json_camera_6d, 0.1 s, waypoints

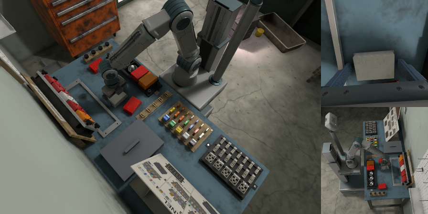R -231 -56 979, -4 47 88, 64 -67 38, 108. Base. Camera 873, 5 -47 -88
{"arm": {"position": [-0.231, -0.056, 0.979], "rotation": [-0.770, -0.579, 0.269, 0.637, -0.669, 0.382], "gripper": 0.108}, "base": [0.000, 0.000, 0.000]}

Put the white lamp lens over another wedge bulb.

{"arm": {"position": [-0.231, -0.056, 0.979], "rotation": [-0.770, -0.579, 0.268, 0.637, -0.669, 0.383], "gripper": 0.070}, "base": [0.000, 0.000, 0.000]}
